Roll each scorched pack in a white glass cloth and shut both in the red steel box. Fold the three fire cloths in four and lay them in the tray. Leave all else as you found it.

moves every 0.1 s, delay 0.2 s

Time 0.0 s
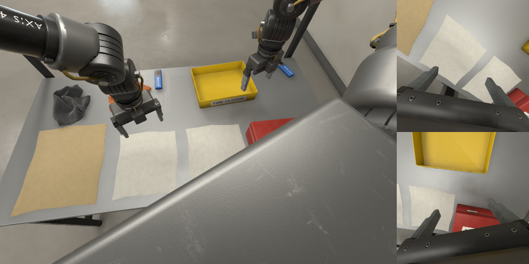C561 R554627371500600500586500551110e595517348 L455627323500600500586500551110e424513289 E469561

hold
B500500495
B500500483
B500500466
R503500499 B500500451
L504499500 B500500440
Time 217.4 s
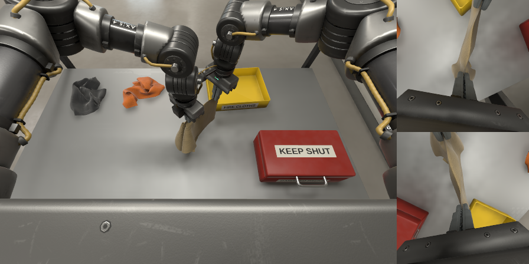C561 R518636363489599501435492575002e573546330 L491636340502599512566508425002e435543331 E500561

R513491526505515504500e514496498 L503491540505515504500
R512494525506514503500 L502494540506514503500
R510495525506512503500 L503495540506513503500
R510495526506512502500 L503495539506512502500e507504500
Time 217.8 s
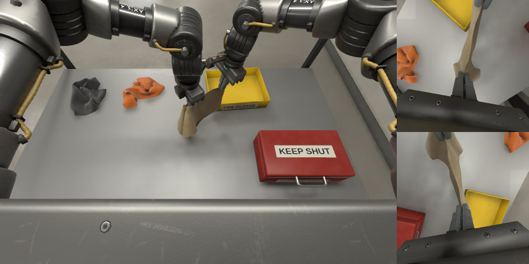C561 R524633373485598510452483586002e579545329 L493633356499598519548517414002e440539331 E500561

R509496527506512502500 L503495539506511502500e509504500
R508496526506511502500 L502497539506511502500e508501499
R506497526505511502500 L502497539506511502500
R506498524505510502500 L502497536506510502500
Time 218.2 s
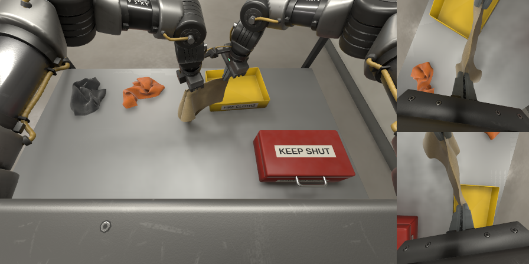C561 R527631384484597520467475591002e581546329 L494631372500597526534524409002e444539330 E500561

R503499519504508502500 L502498527505508502500
R502499512503505501500 L501499518503505501500
R501499506502503501500 L501499509502503500500
L500499503
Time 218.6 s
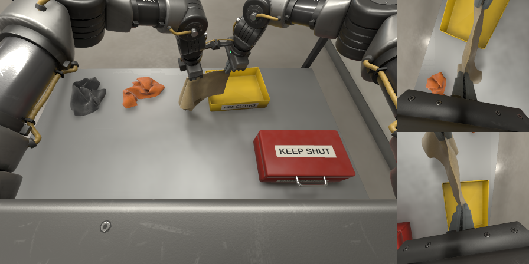C561 R529630391485595527478470593002e579547329 L495630383501595532523531408002e447540330 E500561

hold
hold
hold
hold
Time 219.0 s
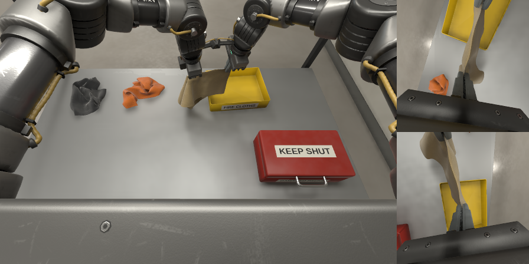C561 R529630392484595528479469593002e580547329 L495630384502595533522531408002e447540330 E500561

B506500497
B518500492
B531500485
R501504505499500500500 B541499480
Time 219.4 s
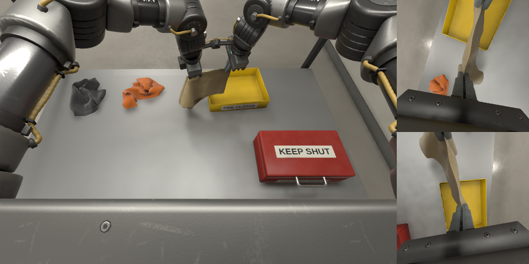C561 R529629393484594529479468592002e580547331 L495629385502594533522532408002e447540332 E500561

B550499476
L502502502 B555499475
B556499475
R500499499 B553499475
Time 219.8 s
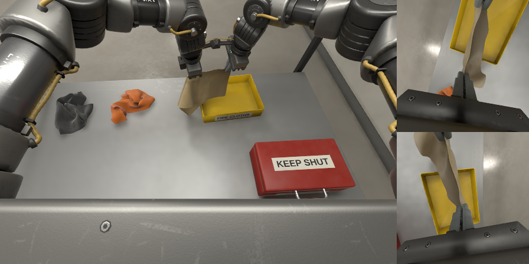C561 R529630392484595528479469593002e580547329 L495630384502595532522531408002e447540329 E500561

B546499478
B537499482
B525499488
R499497497 L499498497 B512500495
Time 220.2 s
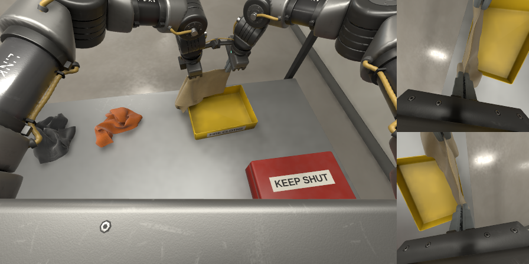C561 R530631392484595528479469593002e579547327 L495630384502595532522531408002e447540327 E500561

hold
hold
hold
hold
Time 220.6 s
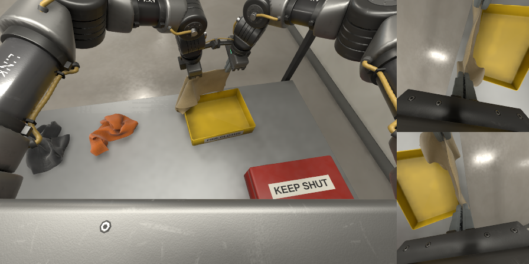C561 R529630392484595528479469593002e580547329 L495630384502595532522531408002e447540330 E500561

hold
hold
R500500499
hold
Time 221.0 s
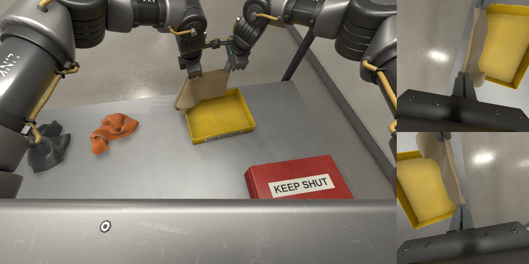C561 R529630392484595528479469593002e579547328 L495630384502595532522531408002e447540329 E500561

hold
hold
hold
hold
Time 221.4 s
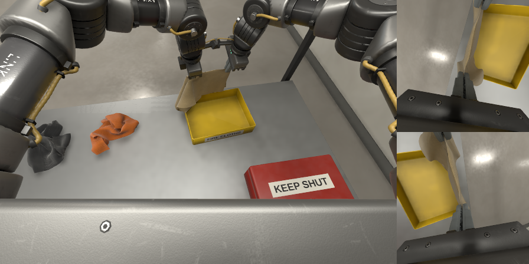C561 R529630392485595528479469593002e580547330 L495630384502595533522531408002e447540330 E500561

hold
hold
R500497499 L500497499
R500492500e500492500 L500492500e500492500
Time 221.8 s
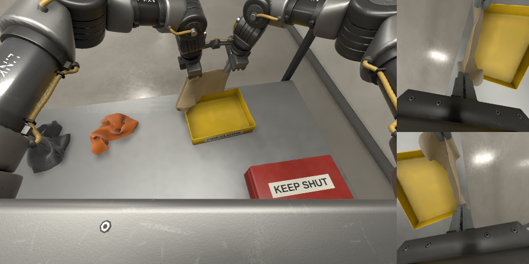C561 R529630392484595528479469593002e580547329 L495630384502595532522531408002e447540330 E500561

R500483500e500483500 L500483500e500483500
R500475500e500476500 L500476500e500476500
R500472499e500474500 L500472499e500474500
R500472499e500474500 L500472499e500474500
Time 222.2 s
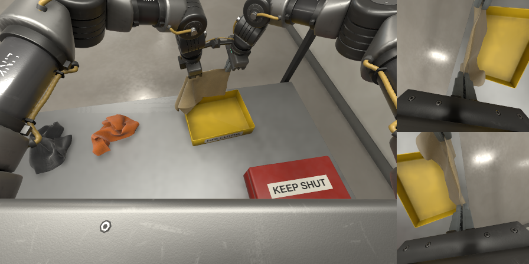C561 R529630392484595528479469593002e580547329 L495630384502595532522531408002e447540330 E500561

R500477499e500477500 L500477499e500476500
R500486500e499484500 L500486500e500484500
hold
hold
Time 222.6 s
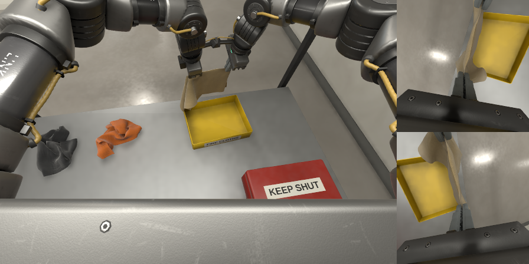C561 R529630392485595528479469593002e580547329 L495630384502595533522531408002e447540330 E500561

hold
hold
hold
hold
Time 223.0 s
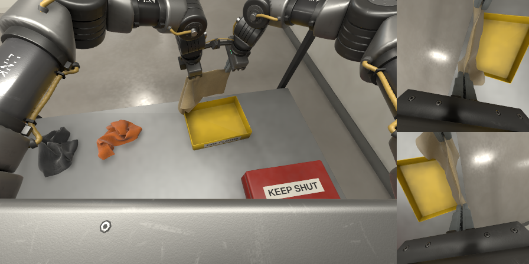C561 R529630392485595528479469593002e580547329 L495630384502595532522531408002e447540330 E500561

B497500501
B488500506
B474500513
B460499520
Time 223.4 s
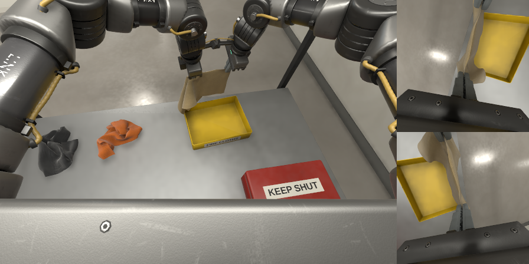C561 R529630392484595528479469593002e580547329 L495630384502595532522531408002e447540330 E500561

B450499525
R497494490 L497494490 B443499527
B441498527
B442498528
